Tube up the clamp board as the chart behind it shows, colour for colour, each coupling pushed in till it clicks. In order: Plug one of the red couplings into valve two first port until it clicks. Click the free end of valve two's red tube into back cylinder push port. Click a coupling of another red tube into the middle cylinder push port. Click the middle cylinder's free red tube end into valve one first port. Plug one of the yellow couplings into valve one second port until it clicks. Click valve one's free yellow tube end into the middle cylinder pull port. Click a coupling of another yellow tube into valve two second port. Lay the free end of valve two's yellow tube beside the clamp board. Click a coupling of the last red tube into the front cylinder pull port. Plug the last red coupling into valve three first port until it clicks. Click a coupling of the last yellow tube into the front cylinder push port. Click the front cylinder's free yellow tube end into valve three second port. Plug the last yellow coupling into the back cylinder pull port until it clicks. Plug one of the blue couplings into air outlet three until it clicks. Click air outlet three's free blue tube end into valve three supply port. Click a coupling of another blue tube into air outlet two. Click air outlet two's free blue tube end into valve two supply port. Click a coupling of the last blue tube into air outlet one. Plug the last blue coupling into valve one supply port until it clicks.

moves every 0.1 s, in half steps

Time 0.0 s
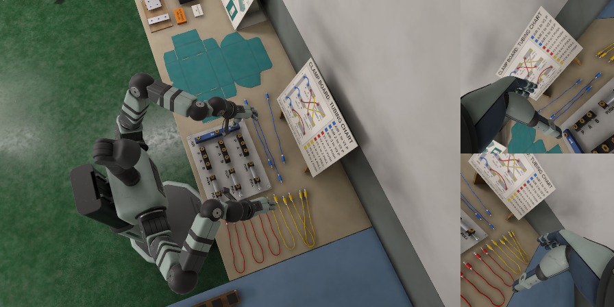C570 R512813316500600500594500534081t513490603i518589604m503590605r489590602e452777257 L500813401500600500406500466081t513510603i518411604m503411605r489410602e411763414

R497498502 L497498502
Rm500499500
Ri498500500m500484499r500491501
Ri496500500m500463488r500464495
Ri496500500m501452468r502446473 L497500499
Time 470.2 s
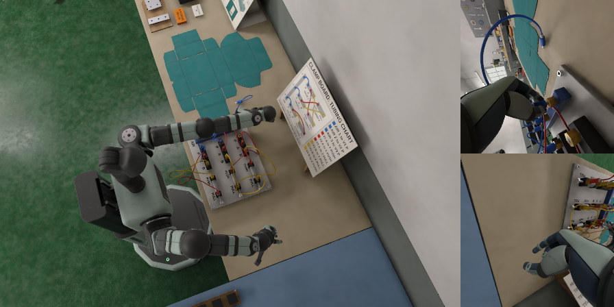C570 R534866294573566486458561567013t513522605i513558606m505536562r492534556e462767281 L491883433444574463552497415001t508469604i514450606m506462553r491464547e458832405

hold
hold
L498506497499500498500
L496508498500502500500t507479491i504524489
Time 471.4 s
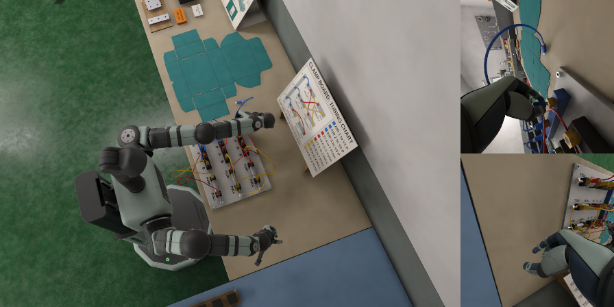C570 R534866294573566486458561567013t513522605i513558606m505536562r492534556e462768281 L491883433439576477539503408000t507469603i514450606m506462553r491464547e459826396

Lt508478491i504525488
L494506499t507485494i502518492m500500501r500501501
L496502501497500499500t506499499i500504497m499501505r500502505
L495494503488500493500t506508501i500494500m499500506r500501505
L493482504475498483500t506509501i500493500m500501504r500501505
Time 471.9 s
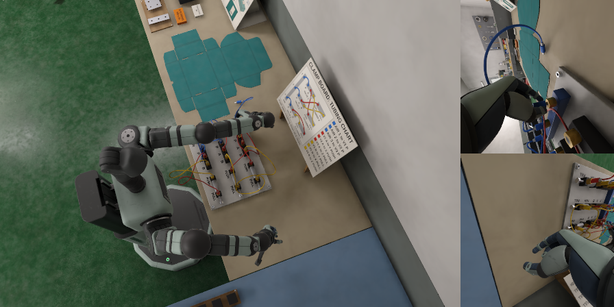C570 R534866294573566486457561567013t513522605i513558606m505536562r492534556e462768281 L491883433440576474539499408004t510472604i513449605m505463557r491466551e459823396

L490466507459498474500t504509501i499493501m500500502r500500506
L490460507448500467500t501505500m500500502
L490462507444500465500t500501500i500499500r500500504
L491472504449500466500m500500502
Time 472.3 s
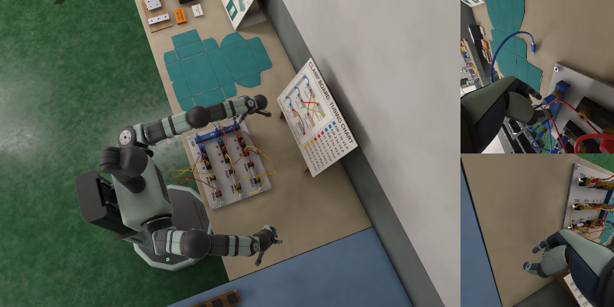C570 R534866294573566486458561567013t513522605i513558606m505536562r492534556e462767281 L491876433457573447534459416014t513479604i512442606m505463560r491466557e453804406

L496482501462500475500m500500502
L497490499476500485500r501500500
L497498499488500493500
L497498499496498498500r501500499
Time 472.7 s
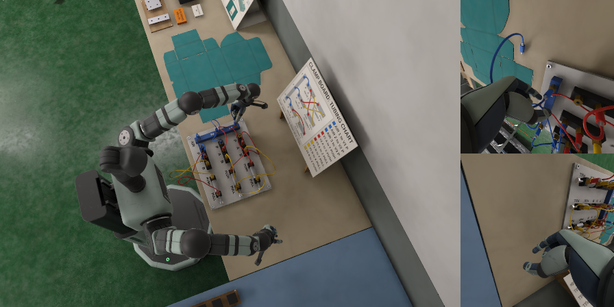C570 R534866295573566486458561567013t513522605i513558606m505536562r492534556e462767281 L491873433466566433527439426013t513479604i513443605m505463562r492466557e448798415

hold
Lr500500498
Lr499500499
hold
Lr499501499
L499500498
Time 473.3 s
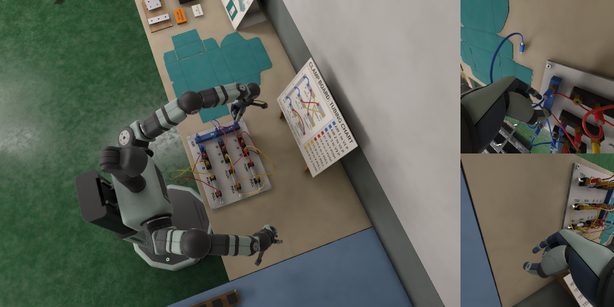C570 R534866294573566486458561567013t513522605i513558606m505536562r492534556e462767281 L491873433467566432528438426013t513479604i513443605m505463562r491466555e448798415

L499502496
L498504494
L498506497r500499501
L497510499
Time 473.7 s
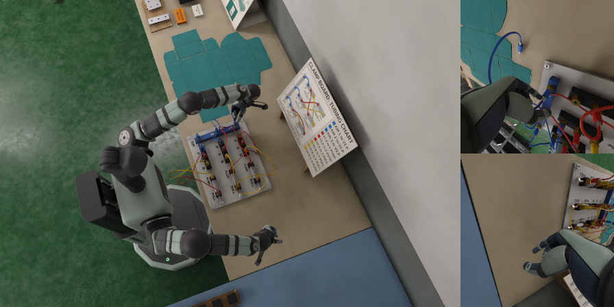C570 R534866294573566486458561567013t513522605i513558606m505536562r492534556e462767281 L491874432467566432528438426013t513479604i513443605m505463562r491467555e448798415

L495512503
L494514506
L496516505
L497516502i499494501
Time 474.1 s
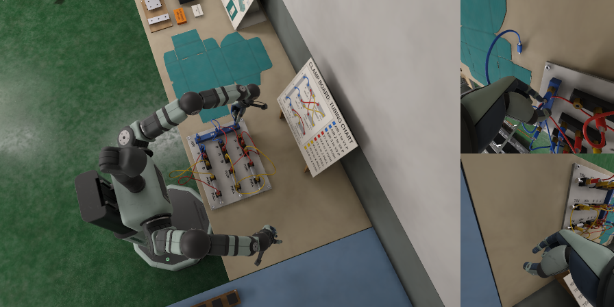C570 R534866294573566486458561567013t513522605i513558606m505536562r492534556e462767281 L491876433467566433528438426009t513479604i514451603m505463562r491466556e448799416

L496516501i499491502
L494516499i498487503
L494516499i498485504
L496518498i498482504r501500500
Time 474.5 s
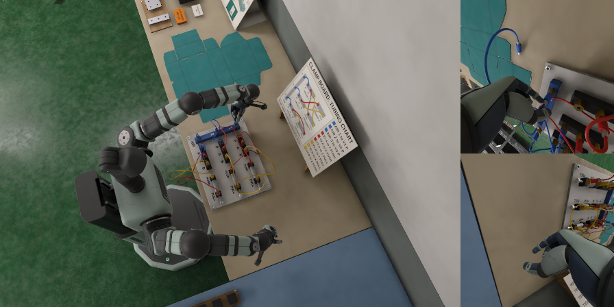C570 R534866294573566486458561567013t513522605i513558606m505536562r492534556e462768281 L490877434467566433527439426008t513478604i514453602m505463562r491466556e449800416

L498518497i497480504
L497520495i497477504
L495518496i498477503
L495520496i498475503
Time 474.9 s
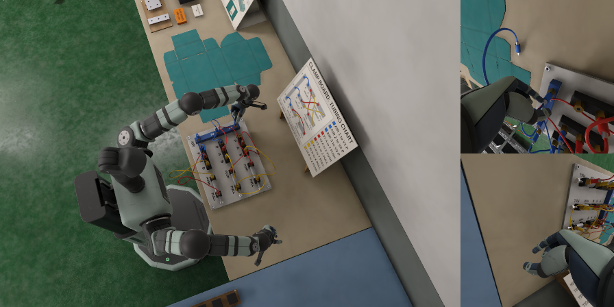C570 R534866294573566486458561567013t513522605i513558606m505536562r492534556e462768281 L490877434467566433527439426009t513478604i514452603m505463562r492466556e449801416

L497522495i497473503
L497524495i497471503
Li497469503
L497526495i497467503
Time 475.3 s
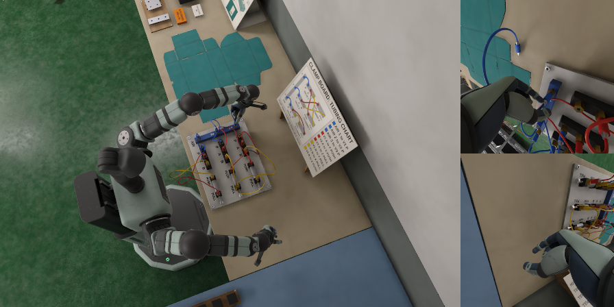C570 R534866294573566486458561567013t513522605i513558606m505536562r492534556e462768281 L490878434467566433527439426009t513478604i514452603m505463562r492466556e449801416

Li497466502
Li498464501
Li498462501r499500500
Li498460500
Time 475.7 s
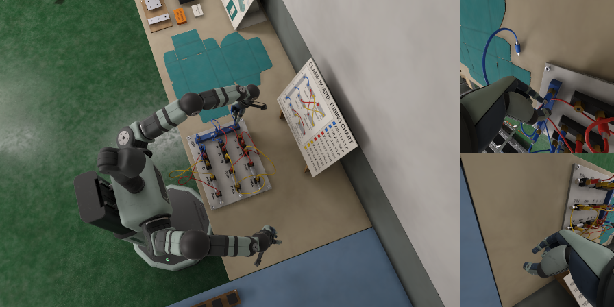C570 R534866294573566486458561567013t513522605i513558606m505536562r492534556e462768281 L490878434467566433527439426008t513478604i514452603m505463562r492466556e449801416

R494494513499502503500 L507510500i498459500
R486484530498504504500 L523488506500500500500i498458499
R478472550498508508500 L539464508
R467462567499514513500 L546432501i500511501
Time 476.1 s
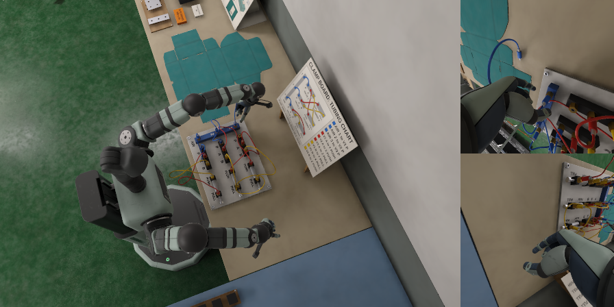C570 R532863300570569483458560568013t513522605i513558606m505536562r492534556e459766285 L496874434467566433528439426028t513478604i511413603m505463562r491466556e450804417

R455456577499524520500 L525408484499498498500i501527502
R451458587498532530500 L491392468496494498500i501528502
R455468589498540537500 L461392459493488497500
R460480586497544540500 L437406455489486498500
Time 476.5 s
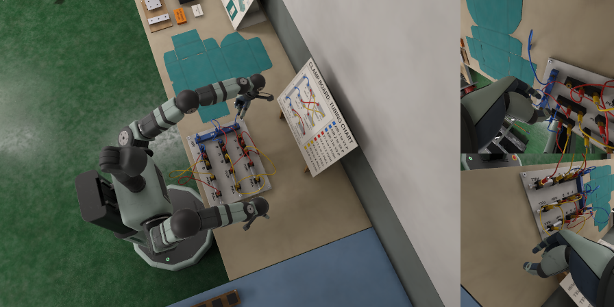C570 R522855318549581468463553576013t513522605i513558606m505536562r492534556e454763295 L496852429471565430530437429015t513479604i512440606m505463562r491466556e446793414

R464490581498546542500 L420434447487486499500
R467494577498546542500 L407462439488488500500i500501500
R467498577498546542500 L399484432
R465498578498546542500 L396496429499502503500
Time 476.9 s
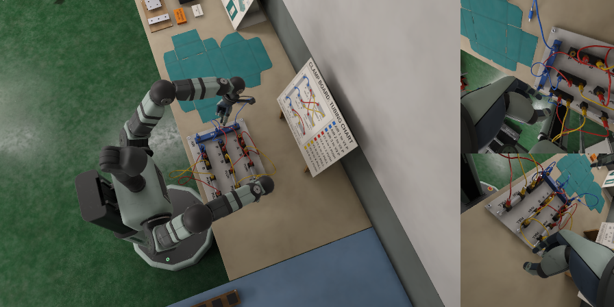C570 R513854336508590457476544587013t513522605i513558606m505536562r492534556e463768299 L477843416477560423535432436013t513478604i513442606m505463562r491466556e427772412

R462500584496542538500 L398504428505510504500
R458500589497536533500 L402514430509514503500e445456441
R456500583499528524500 L417526442510514501500e462470441
R462500573499520517500 L433538456507512500500
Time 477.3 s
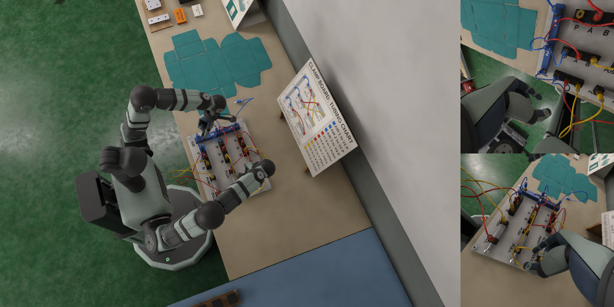C570 R502854357472586458491541591013t513522605i513558606m505536562r492534556e472776304 L455847401470565430530437429013t513478604i513442606m505463562r491466556e414761400

R469500558500512512500 L449538466507508500500
R478500543502508506500 L466530477506504501500
R486500526 L479520485503504501500
R494500509501502502500
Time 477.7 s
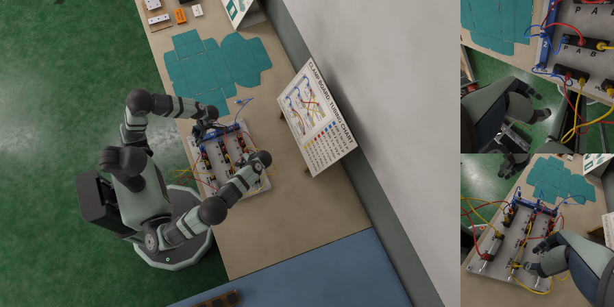C570 R498854365466585460493540591013t513522605i513558606m505536562r492534556e474779307 L448853397467566433528439426013t513478604i513442606m505463562r491466556e411760396

hold
hold
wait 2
L499500498
L501500497
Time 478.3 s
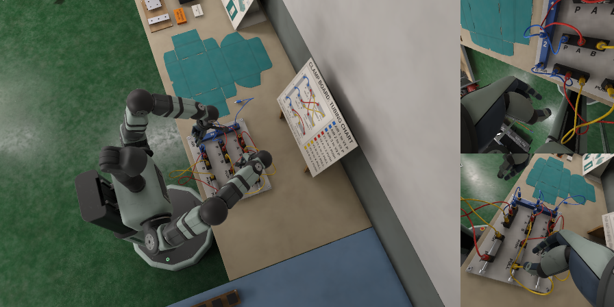C570 R498854365465585460493540591013t513522605i513558606m505536562r492534556e474779307 L448853396467566433527439426013t513478604i513442606m505463562r491466556e412760396

hold
hold
hold
B500503500
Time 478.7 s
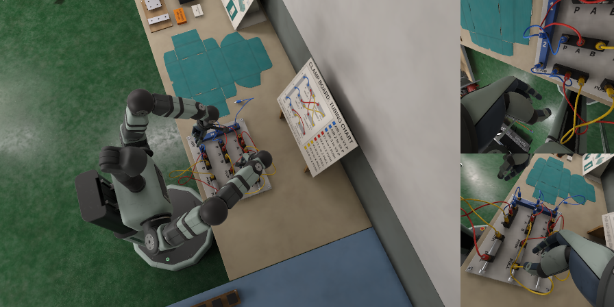C570 R498854365465585460493540591013t513522605i513558606m505536562r492534556e474779307 L449853396467566433527439426013t513478604i513442606m505463562r491466556e412760396

B501512500
B502524500
B503536501
B504546501
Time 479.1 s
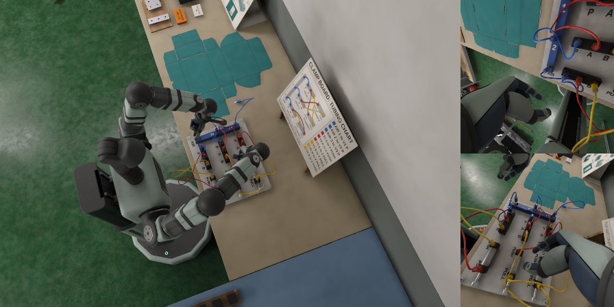C570 R495854376465585461493540592013t513522605i513558606m505536562r492534556e472779317 L446853407467567433527439426013t513478604i513442606m505463562r491466556e409760405

B505553501
B505558500
B505561500
B505562500
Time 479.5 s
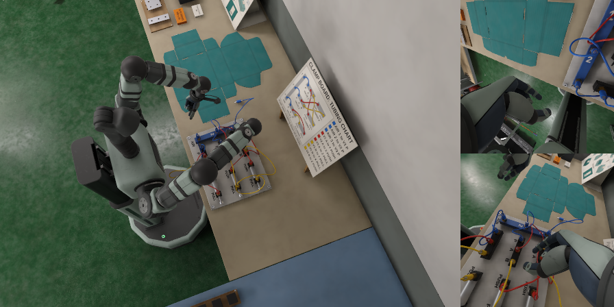C570 R488854402465585460493540591013t513522605i513558606m505536562r492534556e465779341 L439853433467567433527439426013t513478604i513442606m505463562r491466556e403760429

R496498501 B505559501
B505554501
B504547501
B503538500
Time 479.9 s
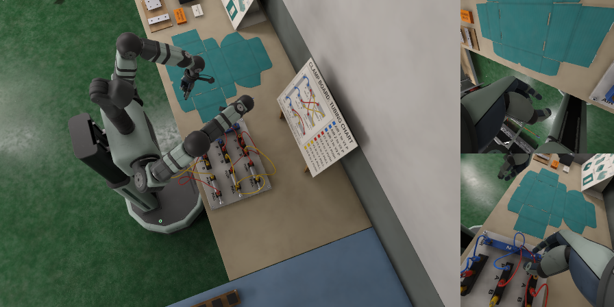C570 R482854425466585460493540591013t513522605i513558606m505536562r492534556e459779364 L432854456467566433528439426013t513478604i513442606m505463562r491466556e396760453

B503529500
B502517500
B501507500
B504508500
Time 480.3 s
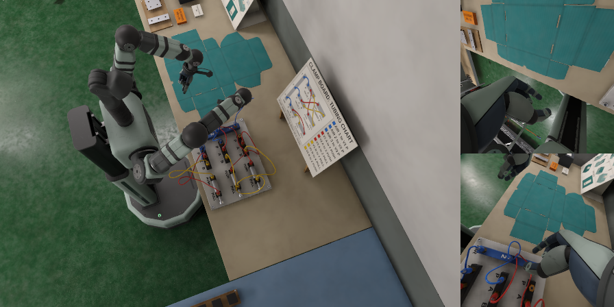C570 R481854431466585460493540591013t513522605i513558606m505536562r492534556e457779372 L431853462467566433528439426013t513478604i513442606m505463562r491466556e394760461

B510519500
B517532500
B523543501
B527550501
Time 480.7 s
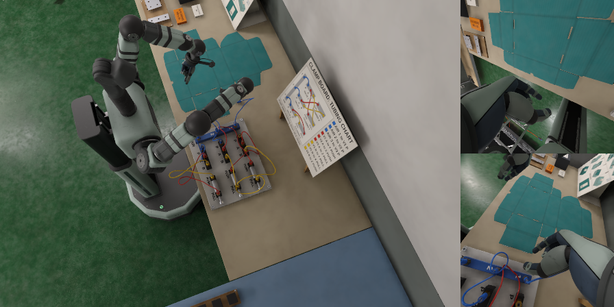C570 R483854448466585460493540591013t513522605i513558606m505536562r492534556e459780387 L433853479467567433528439426013t513478604i513442606m505463562r491466556e396760475

B528553501
B528554500
B527551500
B524545500
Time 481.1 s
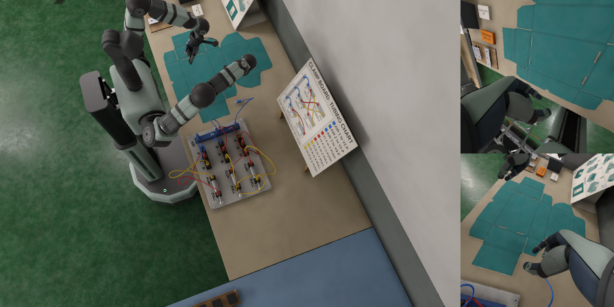C570 R486854471466585460493540591013t513522605i513558606m505536562r492534556e462779413 L436853502467566433528439426013t513478604i513442606m505463562r491466556e399760501

B519536500
B514526500
B508513500
hold
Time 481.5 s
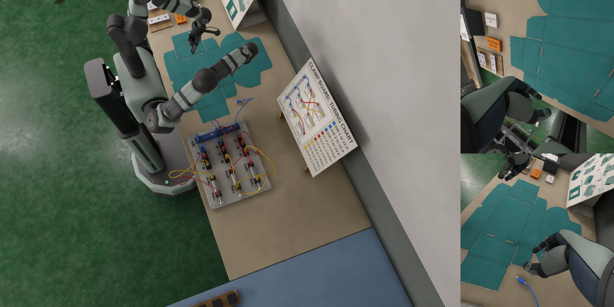C570 R488854485466585460493540591013t513522605i513558606m505536562r492534556e464779426 L438854516467566433528439426013t513478604i513442606m505463562r491466556e401760515

hold
hold
hold
hold
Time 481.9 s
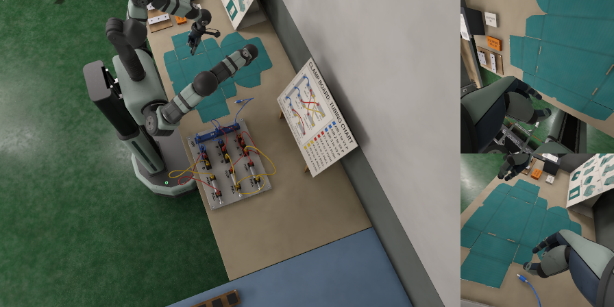C570 R488854484466585460493540591013t513522605i513558606m505536562r492534556e464779426 L438853514467567433528439426013t513478604i513442606m505463562r491466556e401760514

hold
hold
hold
R499518496499504498500
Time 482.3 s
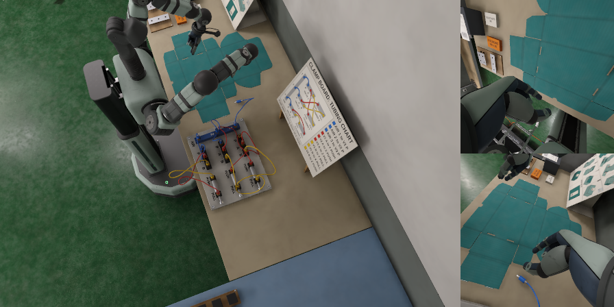C570 R488854484466585460493540591013t513522605i513558606m505536562r492534556e464779426 L438853515467566433528439426013t513478604i513442606m505463562r491466556e401760514

R504542495498508497500
R507566493496514493500
R511582491495518492500
R512594485493520493500
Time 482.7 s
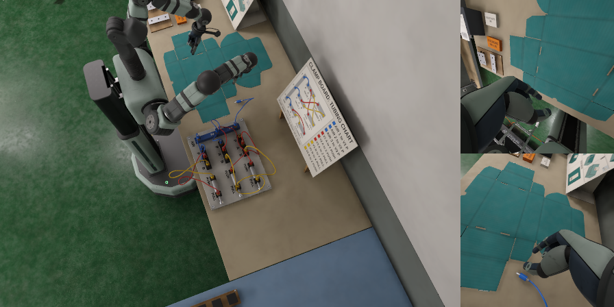C570 R490870482465585461505543590013t513522605i513558606m505536562r492534556e467783428 L438853515467566433528439426013t513478604i513442606m505463562r491466556e401760514

R512598482493518493500
R512586478497512495500
R512570475
R511550476
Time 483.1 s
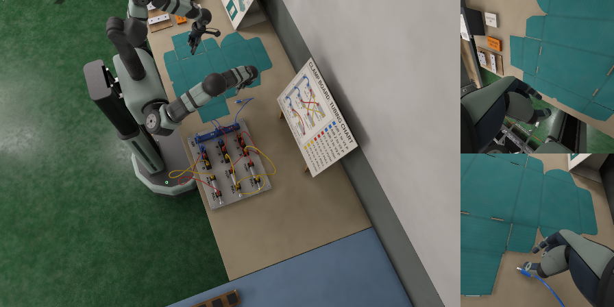C570 R493888478464585461513546588013t513522605i513558606m505536562r492534556e472790430 L438853515467566433528439426013t513478604i513442606m505463562r491466556e401760514

R509532480
R502514489
hold
hold
hold
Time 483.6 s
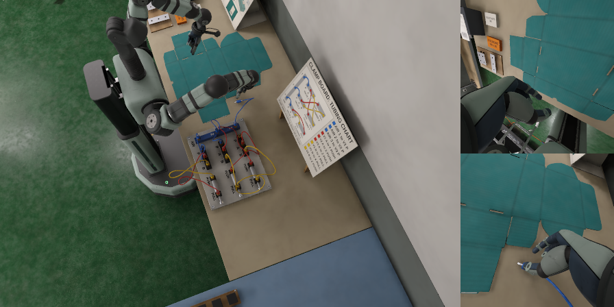C570 R494891476465585461513546588013t513522605i513558606m505536562r492534556e473793430 L438853515467566433528439426013t513478604i513442606m505463562r491466556e401760514

hold
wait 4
R502510489
R507524478
R511530476
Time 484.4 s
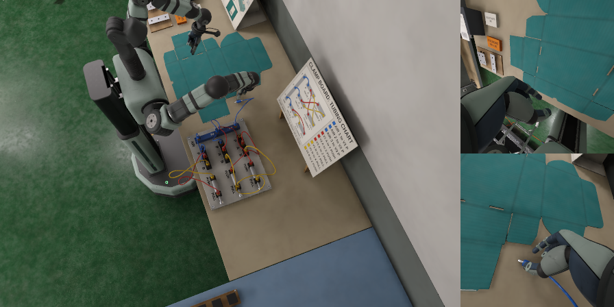C570 R495894473465585461513546588013t513522605i513558606m505536562r492534556e474794429 L438853515467566433528439426013t513478604i513442606m505463562r491466556e401760514

R510524482
R505514490
hold
R498502497i499502500
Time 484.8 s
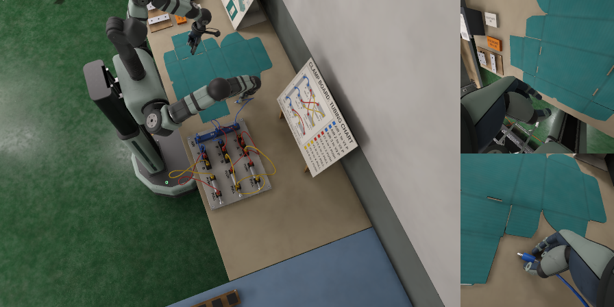C570 R497897471465585461513545588012t513522605i514555605m505536562r492534556e476796429 L438853515467566433528439426013t513478604i513442606m505463562r491466556e401760514

hold
R498502497502498499500t500502500i499500501
R497502495506498498500t500505500i500498501
R497504492510496501500t500506500i500497501
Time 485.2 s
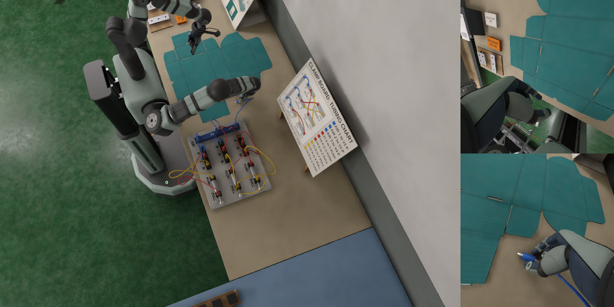C570 R497897471466587464512542590008t513524605i513553605m505536562r492534556e476796428 L438853515467566433528439426013t513478604i513442606m505463562r491466556e401760514

R497504492508496502500t500506500i500495500
R497504495506498501500t500505500i500495500
Rt500502499i500499499
Rt501508497i501495498m500500499r500500499
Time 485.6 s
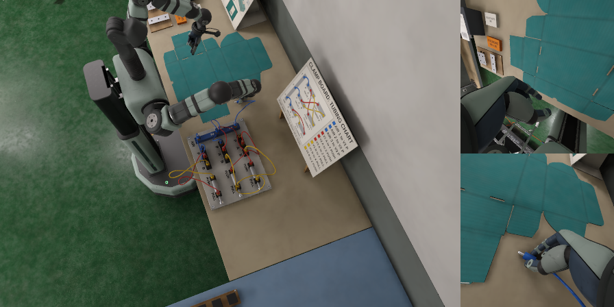C570 R497898471466588466510539592004t513526605i513549605m505536562r492534556e477797425 L438853515467566433528439426013t513478604i513442606m505463562r491466556e401760514

Rt501513495i501491496m500500497r500500497
Rt501514495i502489496
Rm500500497
Rt501512496m500500497r500500498
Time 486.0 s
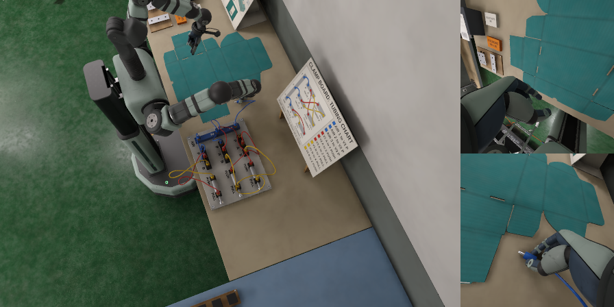C570 R497898471466588466510539591002t513528604i514549605m505537559r492534553e477797425 L438853515467566433528439426013t513478604i513442606m505463562r491466556e401760514

R496500498r500500498
Rm500500497r500500498
Rt501509497i501492497
Rt500503499i500497499m500500501r500500501
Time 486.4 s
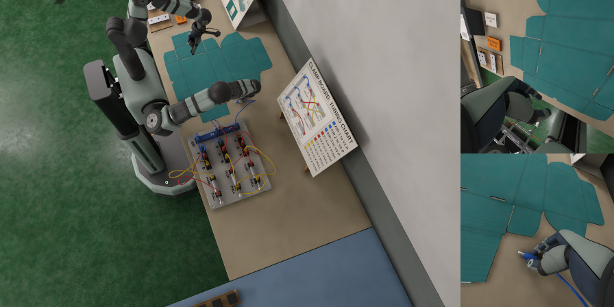C570 R497898470466588466510539591003t513528604i514549605m506537556r492534551e477797425 L438853515467566433528439426013t513478604i513442606m505463562r491466556e401760514

Rt500499500i500501500
hold
Ri500502500
Rt500500499
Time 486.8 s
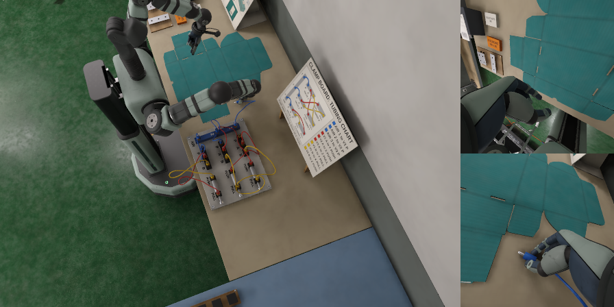C570 R497898470466588466510539591005t512526604i514550604m506537558r492534552e477797425 L438853515467566433528439426013t513478604i513442606m505463562r491466556e401760514

Rt500499500i500503501
hold
Ri500504501
hold
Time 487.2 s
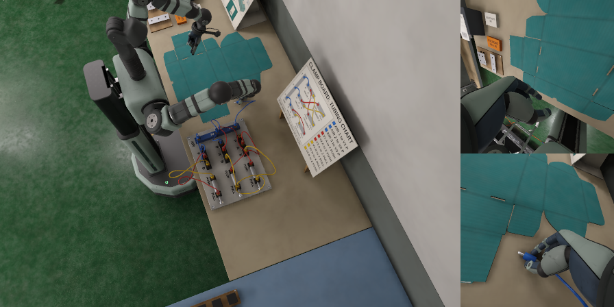C570 R497898470466588466510539591006t512524604i514550605m506537558r492534552e477797425 L438853515467566433528439426013t513478604i513442606m505463562r491466556e401760514

R499502498
R499504498i499505501
R499504498
hold
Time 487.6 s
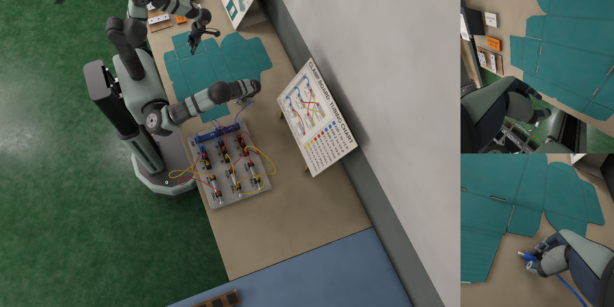C570 R497898470466588466510539591006t512524604i514550604m506537558r492534552e477797425 L438853515467566433528439426013t513478604i513442606m505463562r491466556e401760514

Ri498507501
R499504496
Ri498508502
R501504497i499508502
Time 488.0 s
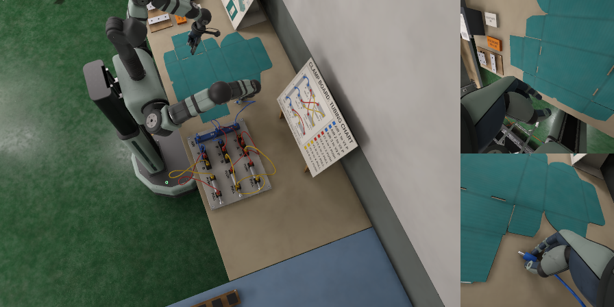C570 R496898470466588466510539592006t512524604i514550604m506537558r492534552e477797425 L438853515467566433528439426013t513478604i513442606m505463562r491466556e401760514

hold
Rt500503500i498505502m500500504r500500503
R501508497t500505500i499501502
R499508496i499500501
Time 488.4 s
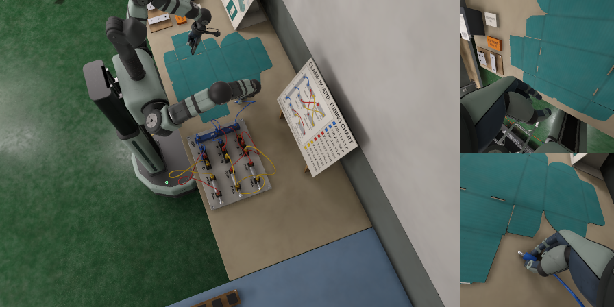C570 R497898471466588467510539592004t512525605i514548604m506536561r492534555e477797425 L438853515467566433528439426013t513478604i513442606m505463562r491466556e401760514

Rt501504499i500502500
R500508493t501509497i500499499m500500499r500500499
R500508493t502514495i501494497m500500497r500500497
hold
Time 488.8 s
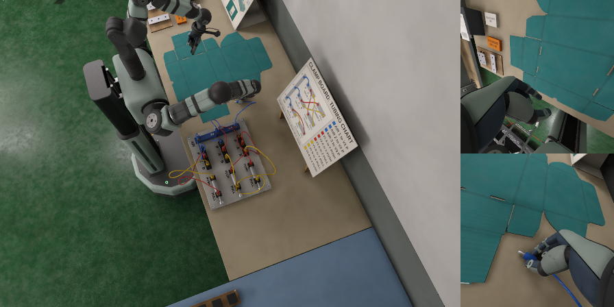C570 R497898471466588466510539592003t512527604i514548603m506537560r492534553e477797425 L438853515467566433528439426013t513478604i513442606m505463562r491466556e401760514

Ri501493498m500500497
Rm500500497r500500498
Rr500500498
Rm500500497r500500498
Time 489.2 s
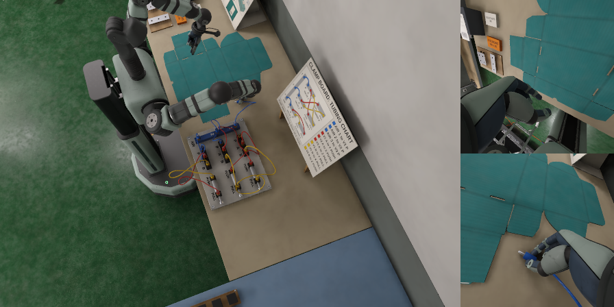C570 R497898471466588466510539592003t512527604i514548603m506537557r492534551e477797425 L438853515467566433528439426013t513478604i513442606m505463562r491466556e401760514

R498506494503500501500
R499504491516500499500m500500498r500500498
R498502489529502500500m500500498
R498500489535502499500
